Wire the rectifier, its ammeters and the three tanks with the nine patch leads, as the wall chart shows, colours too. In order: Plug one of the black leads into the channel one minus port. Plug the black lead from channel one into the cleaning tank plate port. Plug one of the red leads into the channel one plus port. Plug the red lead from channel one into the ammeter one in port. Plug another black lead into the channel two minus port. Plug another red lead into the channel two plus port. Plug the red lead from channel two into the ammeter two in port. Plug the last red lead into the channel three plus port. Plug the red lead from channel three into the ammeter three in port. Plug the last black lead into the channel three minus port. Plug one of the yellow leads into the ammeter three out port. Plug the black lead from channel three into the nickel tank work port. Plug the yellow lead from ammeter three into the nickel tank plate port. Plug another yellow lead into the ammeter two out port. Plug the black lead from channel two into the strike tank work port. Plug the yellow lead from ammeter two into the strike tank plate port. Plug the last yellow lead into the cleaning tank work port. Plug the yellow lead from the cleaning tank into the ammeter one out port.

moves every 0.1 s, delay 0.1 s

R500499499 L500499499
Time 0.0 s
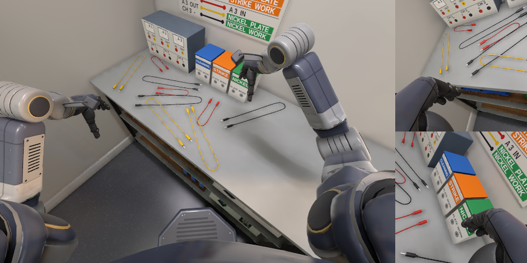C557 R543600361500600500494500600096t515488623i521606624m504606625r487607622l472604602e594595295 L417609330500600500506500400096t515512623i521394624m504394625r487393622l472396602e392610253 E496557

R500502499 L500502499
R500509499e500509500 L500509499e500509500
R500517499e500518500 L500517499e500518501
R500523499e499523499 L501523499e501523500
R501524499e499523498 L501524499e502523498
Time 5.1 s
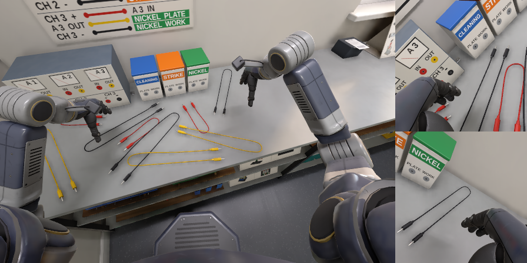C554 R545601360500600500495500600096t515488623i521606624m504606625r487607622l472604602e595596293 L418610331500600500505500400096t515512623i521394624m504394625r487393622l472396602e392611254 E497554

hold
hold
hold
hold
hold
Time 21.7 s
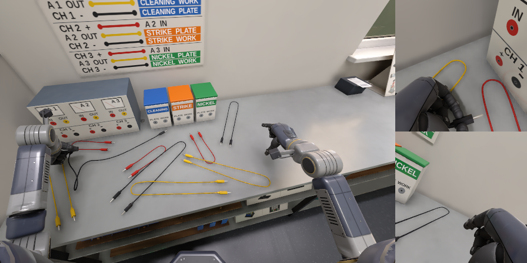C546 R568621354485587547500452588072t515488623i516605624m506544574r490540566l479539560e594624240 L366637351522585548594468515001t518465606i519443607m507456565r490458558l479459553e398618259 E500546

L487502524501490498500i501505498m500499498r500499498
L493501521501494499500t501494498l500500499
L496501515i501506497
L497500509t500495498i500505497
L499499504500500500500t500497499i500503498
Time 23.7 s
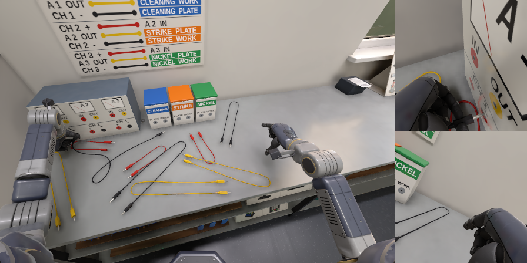C546 R568621354485587547500452588072t515488623i516605624m506544574r490540566l479539560e594624239 L359639368520584550590464524001t518465606i518443608m507456566r490458559l479460553e396607275 E500546

hold
hold
hold
hold
L500499500t501496499i501504498m500500501r500500501l500500501
L500499501t501492497i501507496
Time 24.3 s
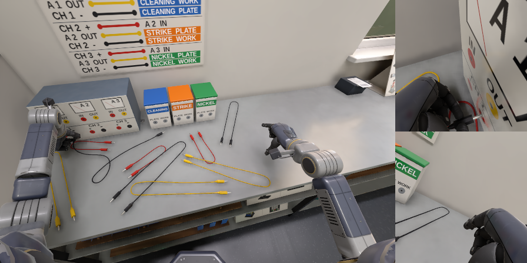C546 R568621354485587547500452588072t515488623i516605624m506544574r490540566l479539560e594624239 L359639368520584550590464524000t518465606i518444608m507456566r490458559l479460553e396606276 E500546

L500498502t501489495i502510494m500500499r500500499l500499500
L500498503m500499498r499499498l500499498
L500499503t502487493i503513492m500500497
L499499503t502484491i503515490m500499498r500499498
L499499503t503482490i504517489m500500498l500500499
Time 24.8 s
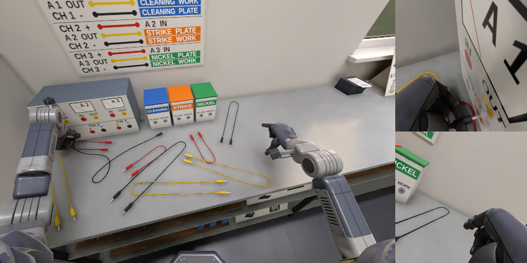C546 R568621354485587547500452588072t515488623i516605624m506544574r490540566l479539560e594624240 L358639370520584550590464524000t517464606i518444608m507455565r490458558l478459552e396606277 E500546

L499498504t503480488i504519487
L500498504t504478486i505521484m500500499
L499498503t504478485i505521483
L499498504
L499498504
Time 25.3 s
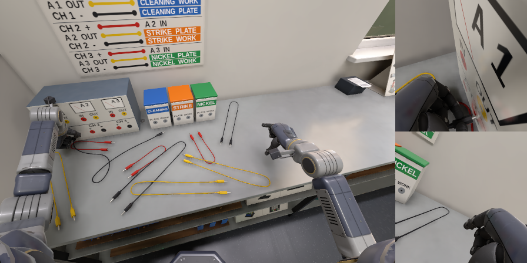C546 R568621354485587547500452588072t515488623i516605624m506544574r490540566l479539560e594624240 L358639371520584550590464524000t517464606i518443609m507455563r490457556l478459551e396605279 E500546

L499499505
L498499506
L498499506
L498500506
L498499507
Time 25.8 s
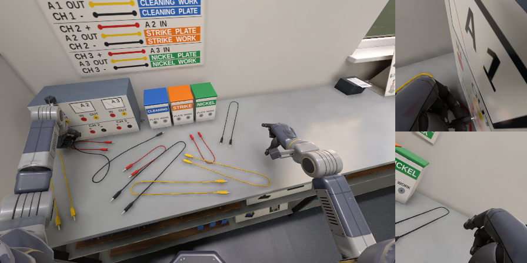C546 R568621355485587547501452588072t515488623i516605624m506544574r490540566l479539560e594624240 L358639372520584550590464524000t516463606i518443609m507455563r490457556l478459551e396604280 E500546

L498499507
L498499506
hold
hold
hold
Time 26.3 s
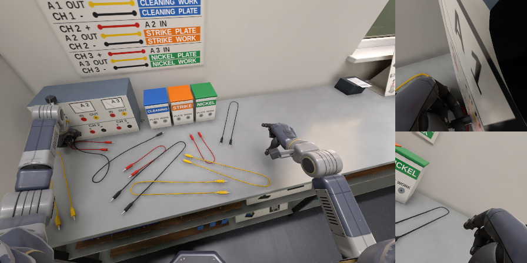C546 R568621355485587547501452588072t515488623i516605624m506544574r490540566l479539560e594624240 L358639373520584550590464524000t516463606i518443609m507455563r490457556l478459551e396603281 E500546

L499499501500501500500
L500499498
L501499496
L501499495
L501499495t505482489i505519485r499499499l500499499
Lt504483490i504518486
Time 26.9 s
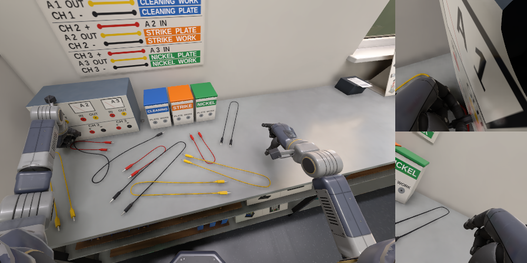C546 R568621354485587547500452588072t515488623i516605624m506544574r490540566l479539560e594624239 L358639372520584550591464523000t517463606i519444609m507455563r490457556l478459551e397604279 E500546

Lt504481488i505520484
Lt504478486i505521482
L501498499
hold
hold
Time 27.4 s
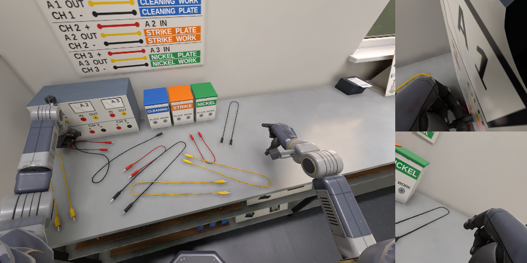C546 R568621354485587547500452588072t515488623i516605624m506544574r490540566l479539560e594624239 L358639372521584549590464523000t518463606i519444609m507455563r489456556l478458550e397604279 E500546

L500499498
L501499499
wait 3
Lt504480487i505521484
Lt502490495i502511493
Lt500501500i500501500
Lt500502500i500498500
Lt500503500i500497500
Lt500504501i500496499
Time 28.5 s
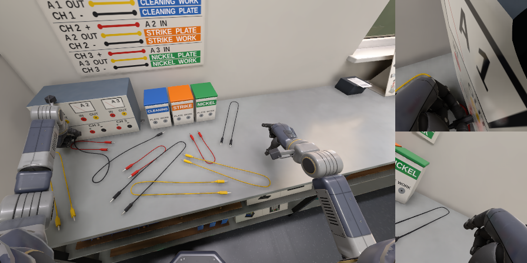C546 R568621354485587547500452588072t515488623i516605624m506544574r490540566l479539560e594624239 L358639372520584550590464523002t518465606i518442609m507455563r489456556l478458550e397604280 E500546

Lt500506501i499494499m500501503r500502502l500501501
Lt500503500m500501506r500501503l501502505
Li500497500m500500507r500502506l501502506
Li501500500m500500506r500501504l501501504
Li500501500m500500506r501503504
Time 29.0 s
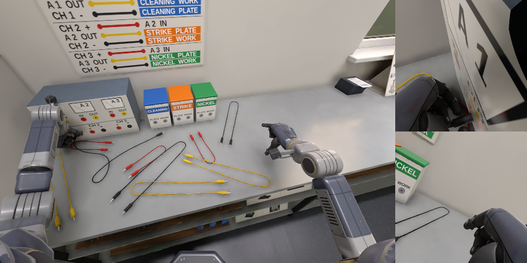C546 R568621354485587547500452588072t515488623i516605624m506544574r490540566l479539560e594624239 L358639372520584550590464523008t518469607i518436608m507456570r490459561l478460556e397604279 E500546

Lr500501505l500500502
hold
Lt500501500i500499500r500500502
L501494493t500502500i500498500r500500501l500500501
L503487484
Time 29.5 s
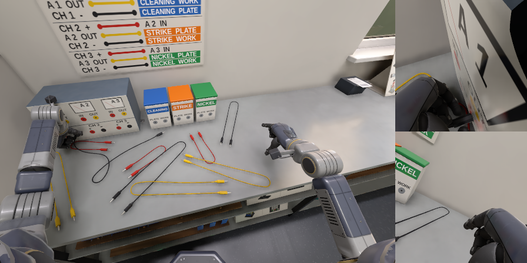C546 R568621354485587547500452588072t515488623i516605624m506544574r490540566l479539560e594624239 L359639372520584550590464523008t518470606i518436608m507456574r490460565l478460558e397604279 E500546

L507481473501501500500
L514476465501502500500l501500501
L527479464500504501500
L542485468499506502500l501501501e507519477
L552493477499509503500e510519482
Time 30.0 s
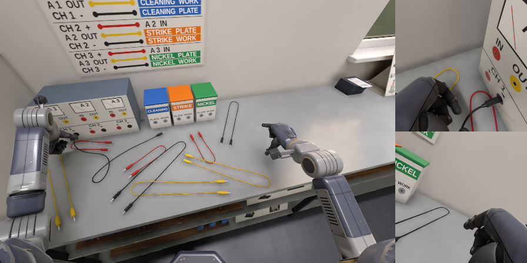C546 R568621354485587547500452588072t515488623i516605624m506544574r490540566l479539560e594624240 L368629356521584550592466519011t518471606i518435608m507456574r490460566l479460559e397612269 E500546

L558498487500512504500e514518489
L560502497500515505500e515515495
L561505504500517506500e514511499
L560507511501520506500e512508502
L557507517502522507500e510505505
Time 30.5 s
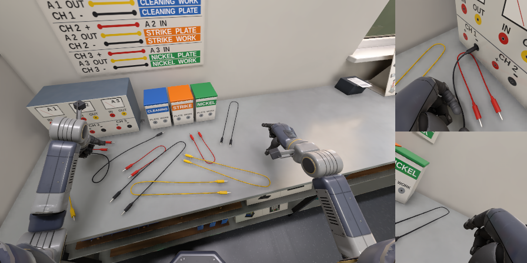C546 R568621354485587547500452588072t515488623i516605624m506544574r490540566l479539560e594624240 L400629352525586544597475494011t518471606i518435608m507456574r490460566l479461559e404621263 E500546

L555507521503524508500e508502507
L553507525505526508500e505500509
L550509528505525507500e504499511
L547509529506524506500e504497513
L540508527506521505500e503496512
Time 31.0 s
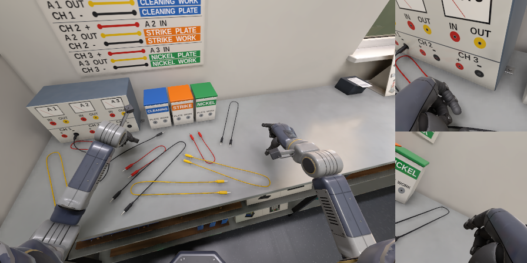C546 R568621354485587547501452588072t515488623i516605624m506544574r490540566l479539560e594624240 L430634366531588537586491449011t518471606i518435608m507456574r490460566l479461559e407622268 E500546

L532508523505516504500e503496512
L524507518504511502500e503496511
L517506513503507501500
L509504507
L504501502501501500500
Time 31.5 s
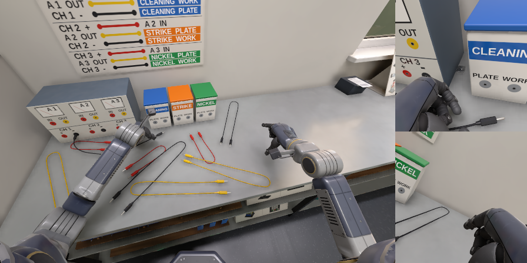C546 R568621354485587547500452588072t515488623i516605624m506544574r490540566l479539560e594624239 L445638376534587535571500430011t518471606i518435608m507456574r490460566l479461559e409620274 E500546

hold
L499499499500500500500
hold
L502502503
L505506508500498500500
L508510512
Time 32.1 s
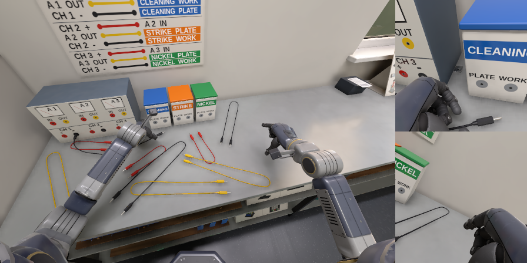C546 R568621354485587547500452588072t515488623i516605624m506544574r490540566l479539560e594624239 L446639377534587535571500430011t518471606i518435608m507456574r490460566l479461559e410619275 E500546

L510514514500498500500
L509515513500497500500
L507514509
L504511505500499500500
L501508502
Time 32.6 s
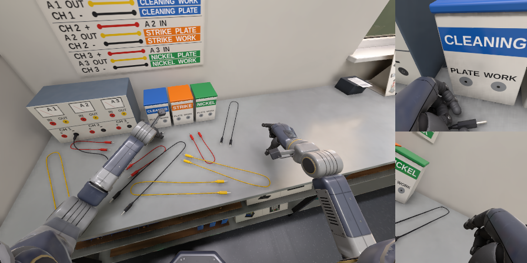C546 R568621354485587547501452588072t515488623i516605624m506544574r490540566l479539560e594624239 L450647384533587536574500433011t518471606i518435608m507456574r490460566l479461559e415618280 E500546

L500505500
L500503499
hold
L500501499t499500500
hold
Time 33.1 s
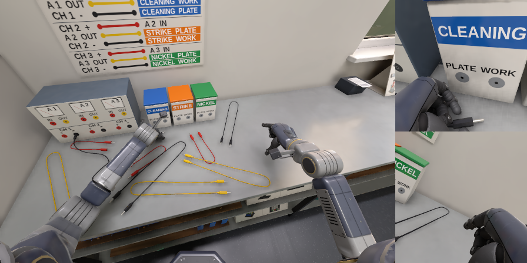C546 R568621354485587547501452588072t515488623i516605624m506544574r490540566l479539560e594624239 L450649385533587536574500433010t518471606i518435608m507456574r490460566l479461559e415619281 E500546

hold
Lt499495500i500505500
L500501499
hold
Lt500498500i501505500
Li501505500
Lt500499500
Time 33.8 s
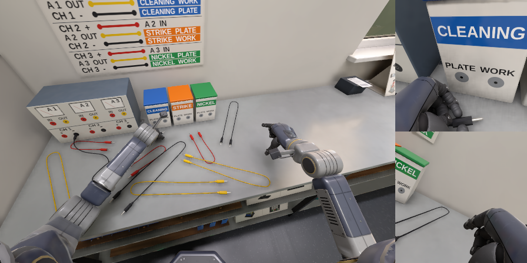C546 R568621354485587547501452588072t515488623i516605624m506544574r490540566l479539560e594624240 L451649385533587536574500433003t518466606i518441608m507456574r490460566l479461559e415619281 E500546

Lt500502500i499500500
Lt500499499i500502499m500500499r500500499
Lt500496498i500504498m500500497r500500497l500500497
Lt500495498i501505498l501500497
Li501504498m500500497r500500497
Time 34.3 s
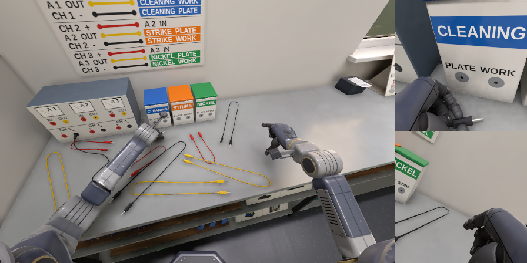C546 R568621354485587547500452588072t515488623i516605624m506544574r490540566l479539560e594624239 L451649385533587536574500433001t518466606i519443607m507456573r490460565l479461559e415619281 E500546

Lt500494498i501505498m500500497r500500497l501499498
Lm500500497l500500498
Li501506498m500500497r500500497l500500498
Lm500500497r500500497l500500498
L499499499
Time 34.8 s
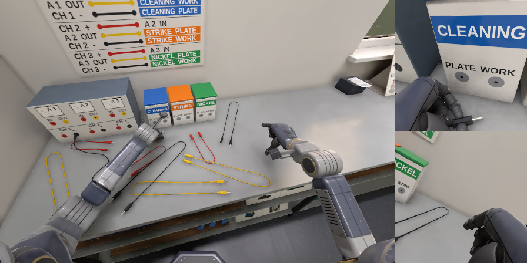C546 R568621354485587547500452588072t515488623i516605624m506544574r490540566l479539560e594624240 L451649385533587536574500433000t518465606i519444607m507456568r490460561l479460555e415619281 E500546

L499494499m500500497r500499497l500499498
L498487499e495494504
L495481498500499500500t500496498i500503498m500500497l500499498
L492478496500497500500t500498499i500502499m500499499r500498500l500499499
L492478493499492499500m500500501l500500501
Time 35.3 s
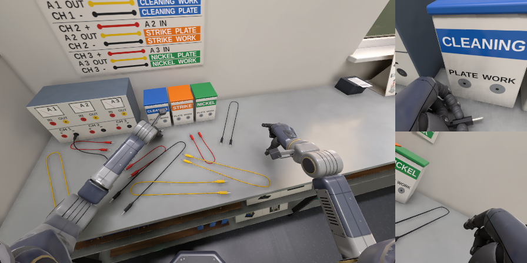C546 R568621354485587547500452588072t515488623i516605624m506544574r490540566l479539560e594624239 L449644385532588536575500434000t518465606i519444608m507456564r490460557l478459552e414617281 E500546

L494480491498485498500m500500503r500499501
L499484489497480498500
L503488488497476497500t501496498i501503498m500500501e514493518
L506495489497473496500i501504498m500500499e518493519
L506501491498471496500t501495498i501505498m500499498r499499499l500499499e524494519
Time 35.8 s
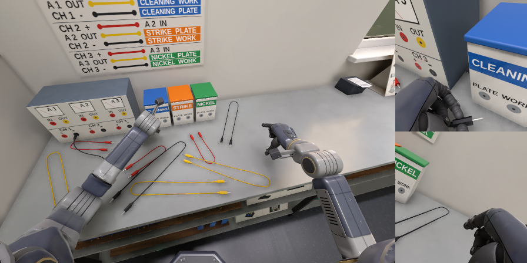C546 R568621354485587547501452588072t515488623i516605624m506544574r490540566l479539560e594624239 L447635380524588541591494459001t518466606i519444608m507456566r490458558l478459553e417615287 E500546

L505506496498471496500t500494497m500499498r499499498e526493519
L503508502498473496500i501505497m500499498l500499498e525490520
L500506507499476496500i500504498e522488519
L499504508499480496500t501496498e519487516
L498502509500484497500t501498499i500502499m500501501l501500501
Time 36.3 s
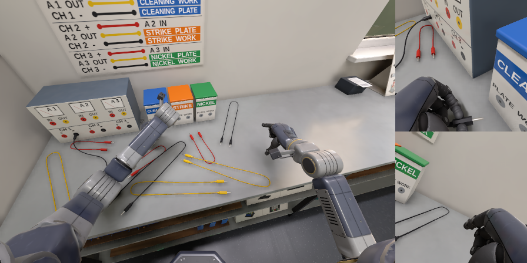C546 R568621354485587547501452588072t515488623i516605624m506544574r490540566l479539560e594624239 L449638380508588547598486510001t517465606i519444608m507455563r490457556l478458551e430610297 E500546

L498501510500489498500m500501502r500500502l501501502
L497501511500494499500m500501503
L497500510r500501502
L497499506
hold
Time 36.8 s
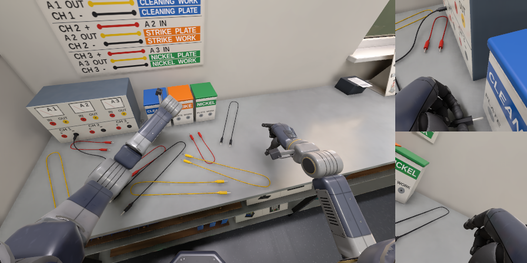C546 R568621354485587547501452588072t515488623i516605624m506544574r490540566l479539560e594624239 L447639386502588547594483528001t518466606i519444608m507456566r490458558l478459553e436605302 E500546

hold
hold
L500500500500496500500
L501500502500492500500
L500500503501494501500
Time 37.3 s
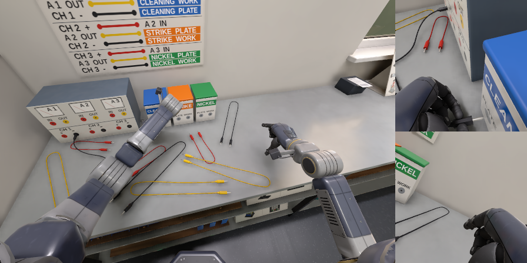C546 R568621354485587547500452588072t515488623i516605624m506544574r490540566l479539560e594624239 L447639387500588547593483532001t518466606i519444608m507456566r490458559l478459553e437604303 E500546

L499499503
L499499502
L499500501
L499500501
L499499501
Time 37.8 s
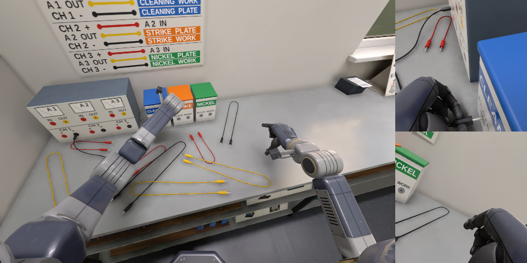C546 R568621354485587547501452588072t515488623i516605624m506544574r490540566l479539560e594624239 L447639389498588548592483535001t518466606i519444608m507456566r490458559l478459553e440601305 E500546

hold
hold
hold
L499499501499499499500t500496498i501504498m500500501r500500501l501500501
L499499502t500492497i501507497
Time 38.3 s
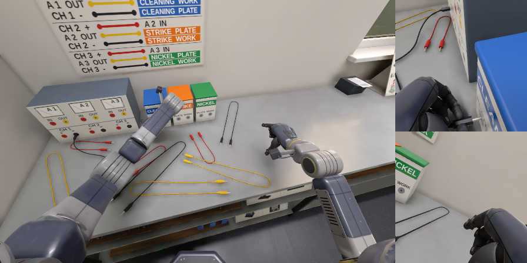C546 R568621354485587547501452588072t515488623i516605624m506544574r490540566l479539560e594624239 L447639389498588548592483535001t518466606i519444608m507456566r490458559l478459553e440601305 E500546

L499499502t501489494i502511494m500500499r500499499l501500500
L498499502t502488494i502512493m500500498r500499498l500499498
L498499502t502486492i503514491m500500497r500499497
L498499503t503484491i503516489m500499498
L499498504t503481489i502518487m500499498l500500499
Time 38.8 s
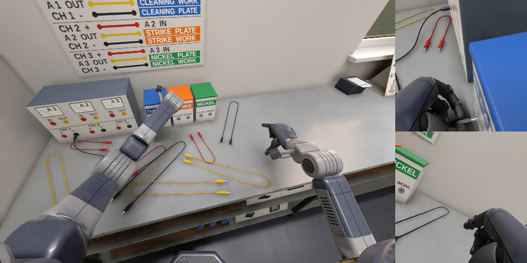C546 R568621354485587547501452588072t515488623i516605624m506544574r490540566l479539560e594624239 L447639390498588547592483536000t517465606i520444608m507456564r490457557l478458552e441599306 E500546

L498499504t504480488i504520486
L498499503t505478486i505521484
L498499502r500499499
L497499503i505522483
L497499504
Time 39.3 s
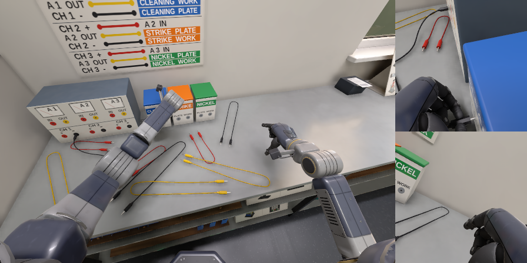C546 R568621354485587547501452588072t515488623i516605624m506544574r490540566l479539560e594624240 L447639392498588547592483536000t516464606i518444609m507455563r490457556l478458551e442598307 E500546

L497499505
L497499506
L496500506
L496500507
L496499507
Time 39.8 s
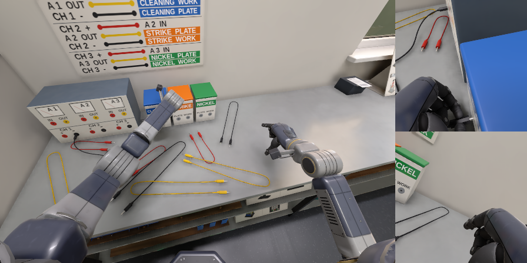C546 R568621355485587547501452588072t515488623i516605624m506544574r490540566l479539560e594624240 L446639393498588547592483536000t516463605i518443609m507455563r490457556l478458551e442597308 E500546

L496499508
hold
hold
hold
L496498506
L496498507502500500500
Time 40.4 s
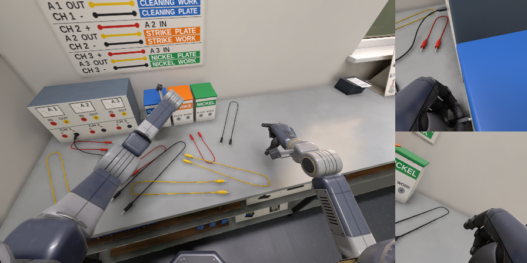C546 R568621355485587547501452588072t515488623i516605624m506544574r490540566l479539560e594624240 L446639394498589546592483536000t515463605i518443609m507455563r490457556l478458551e443597309 E500546

L495498507
L496499504
hold
L496500505
L497500505
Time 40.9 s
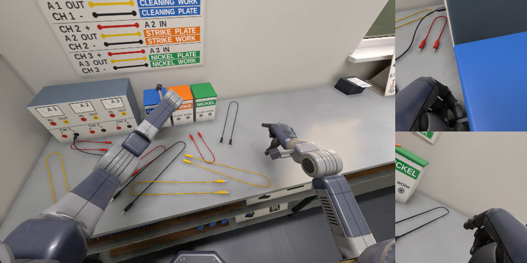C546 R568621355485587548501452588072t515488623i516605624m506544574r490540566l479539560e594624240 L446639394498588547592483536000t515463605i519443609m507455563r490457556l478458551e443597309 E500546

L498500506
L498499506
hold
L497498506
hold
L496498507
L496499507
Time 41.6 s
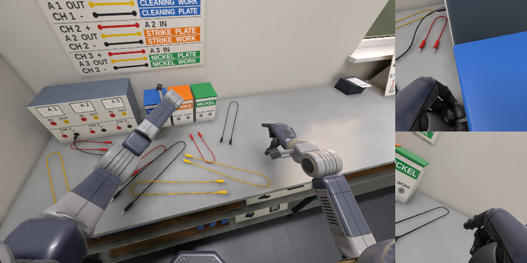C546 R568621355485587547501452588072t515488623i516605624m506544574r490540566l479539560e594624240 L446639395498588547592483536000t515463605i519443609m507455563r490457556l478458551e444596309 E500546

hold
hold
L498499503
L499499498
L499499495
L500499494
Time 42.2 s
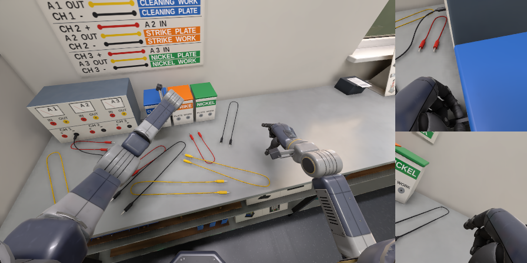C546 R568621355485587547501452588072t515488623i516605624m506544574r490540566l479539560e594624240 L446639394498588548592483536000t515463605i519443609m507455563r490457556l478458551e443597308 E500546

L500499494500500500500t505479486
hold
hold
L500498498500500500500
hold
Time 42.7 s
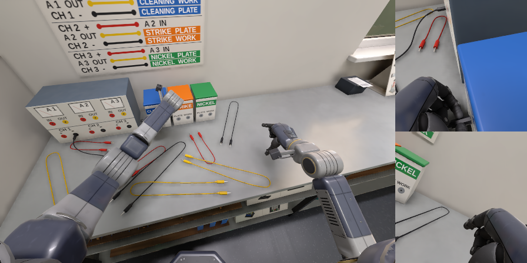C546 R568621354485587547500452588072t515488623i516605624m506544574r490540566l479539560e594624239 L446639392498588548592483535000t517464606i519444609m507455563r490457556l478458551e442598306 E500546

hold
hold
L499499499500500500500
hold
Lt503478485
